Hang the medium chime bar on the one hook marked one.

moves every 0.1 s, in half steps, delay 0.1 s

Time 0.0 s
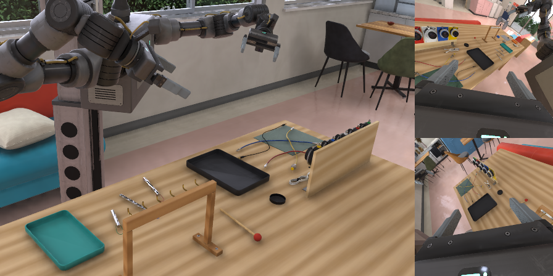C526 R492585496575553539534520408110e389585485 L556602639481533408403482514110e525599748

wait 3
Re498498501 Le500498500
Re496496500 Le498496501
Re494492502 Le499492503
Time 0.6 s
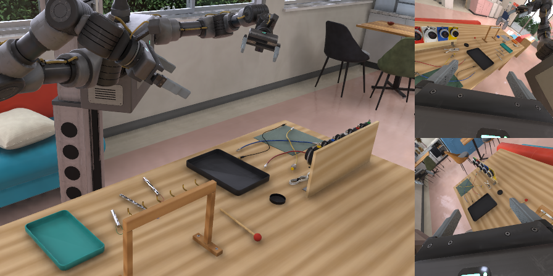C526 R492585496575553539534520408110e389585485 L556602639481533408403482514110e525599748

Re494492502 L500502500e498490501
Re492490503 Le498490501
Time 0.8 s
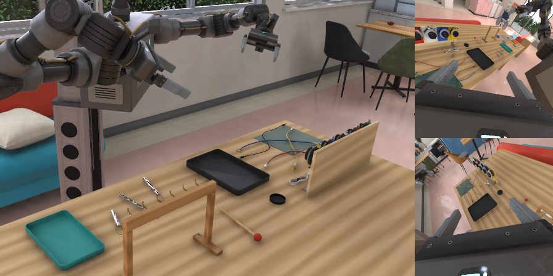C526 R492585496575553539534520408110e388584486 L556602639481533408403482514110e525598748

R500502500e491488501 Le498490504
Re489486502 Le498488504
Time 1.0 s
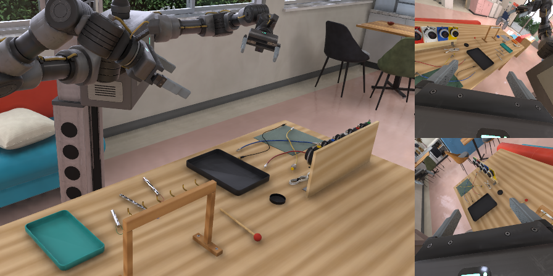C526 R492585496575553540534520408110e388583486 L556602639481533408403482514110e525597749

Re489484502 Le498486504
Re489482505 Le498484501
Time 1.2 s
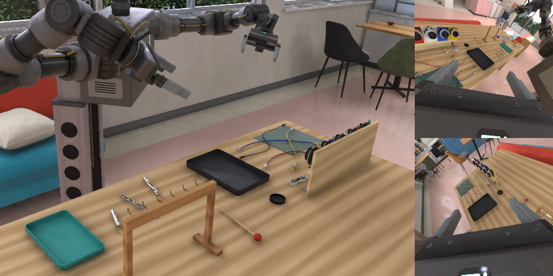C526 R492585496575553539534520408110e387582486 L556602639481533408403482514110e525596749

Re489478505 Le497484502
Re486478504 Le497484502
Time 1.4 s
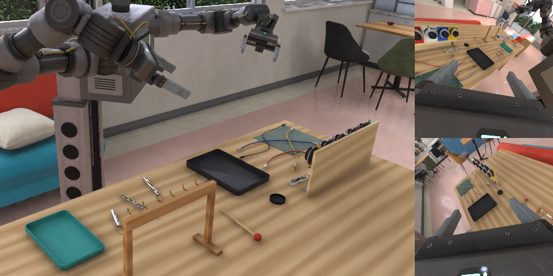C526 R492585496575553540534520408110e386580486 L556602639481533408403482514110e525594749

Re487476506 Le497480502
Re489476505 Le497480502
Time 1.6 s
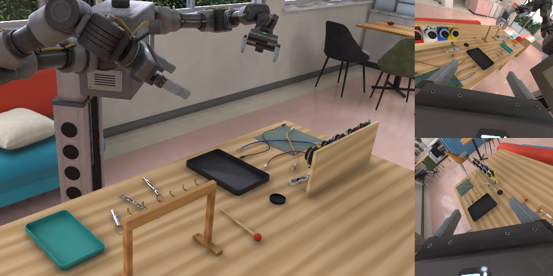C526 R492585496575553539534520408110e385578487 L556602639481533408403482514110e525593749

Re489474505 Le497482502
Re489474505 Le496482500
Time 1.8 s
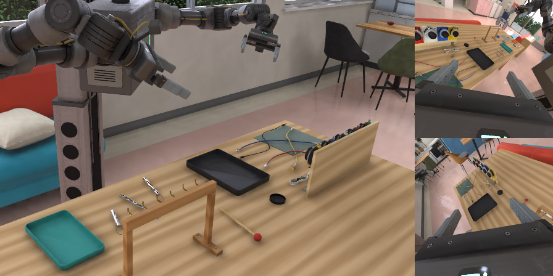C526 R492585496575553539534520408110e383575487 L556602639481533408403482514110e524591750

Re489472505 Le496480500
Re489470505 Le496478500
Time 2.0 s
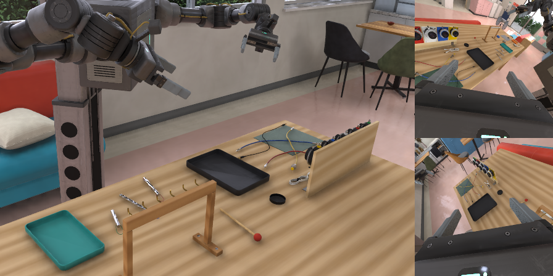C526 R492585496575553540534520408110e382573488 L556602639481533408403482514110e524589750

Re489468505 Le496478500
Re490468507 Le496478500
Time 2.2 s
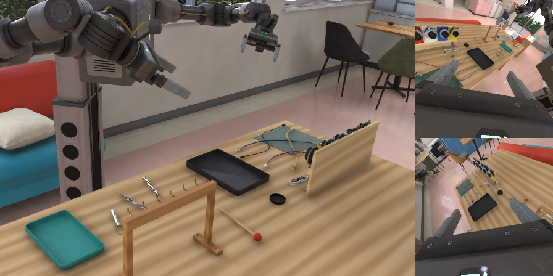C526 R492585496575553539534520408110e382570488 L556602639481533408403482514110e524587750

Re493472504 Le497480499
Re493472504 Le494480499
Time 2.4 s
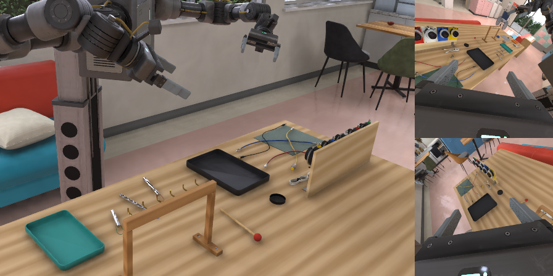C526 R492585496575553539534520408110e381567489 L556602639481533408403482514110e523585750

Re493468504 Le496478498
Re493466504 Le496476498
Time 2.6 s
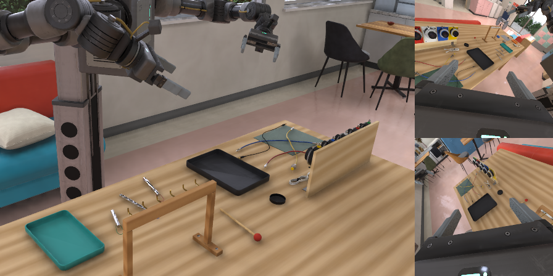C526 R492585496575553540534520408110e380564489 L556602639481533408403482514110e523583750

Re493466504 Le496476498
R498500501e495466503 Le496476498
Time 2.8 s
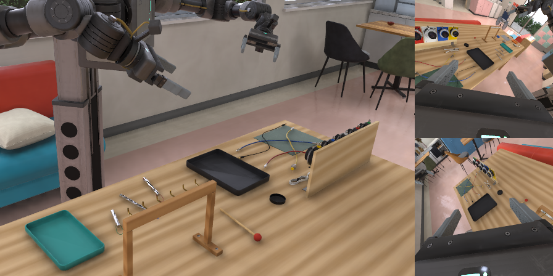C526 R492585496575553540534520408110e379561489 L556602639481533408403482514110e523580749

Re495464503 Le496474498
Re497464502 Le496474498
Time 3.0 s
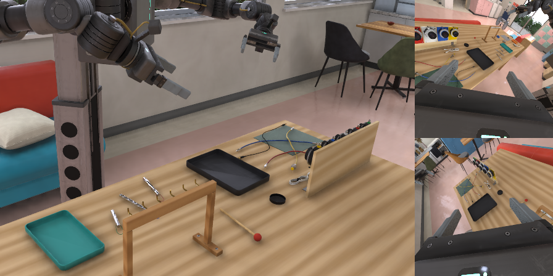C526 R492585496575553539534520408110e379557490 L556602639481533408403482514110e522578749

Re498466501 Le496476498
Re498468501 Le498478497
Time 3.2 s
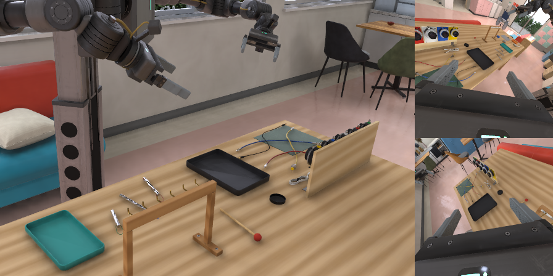C526 R492586496575553540534520408110e379554490 L556602639481533408403482514110e522575749

Re500470500 Le498478497
Re500470500 Le497478495
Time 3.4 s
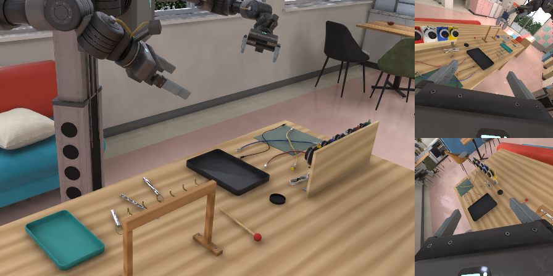C526 R492586496575553540534520408110e378551490 L556602639481533408403482514110e522573749

R500498500e502466499 Le497476495
Re502464499 Le497476495
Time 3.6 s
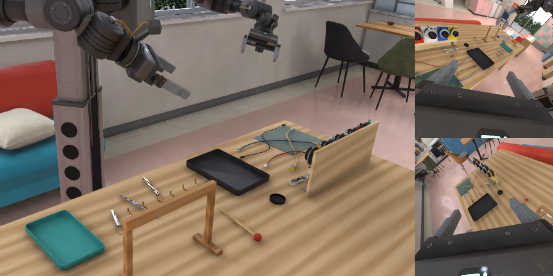C526 R492586496575553539534520408110e378548490 L556602639481533408403482514110e522571748

Re502468499 Le497478495
Re502470499 L498500501e498478494
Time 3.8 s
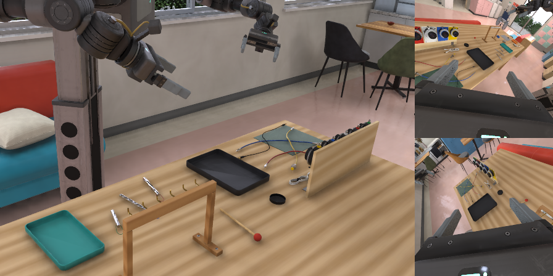C526 R492585496575553540534520408110e379544490 L556602639481533408403482514110e522569747

Re503470498 Le497476492
Re503466498 Le497474492
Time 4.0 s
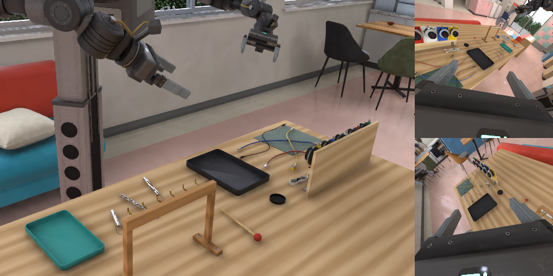C526 R492585496575553540534520408110e379541490 L556602639481533408403482514110e521567747

R500498500e503472498 Le497478492
Re503478498 Le498484494
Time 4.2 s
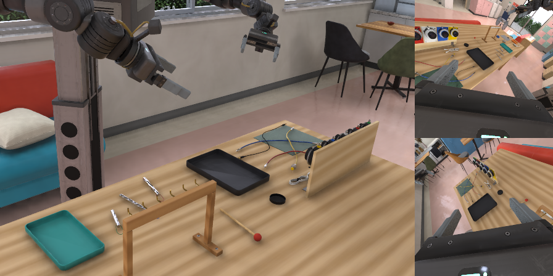C526 R492585496575553540534520408110e379538490 L556602639481533408403482514110e521564746

L500498500
Re502484499 Le501490497
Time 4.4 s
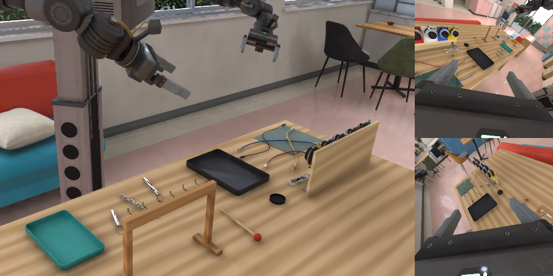C526 R492585496575553540534520408110e380536489 L556602639481533408403482514110e521562745

Re502486499 Le501488497
hold
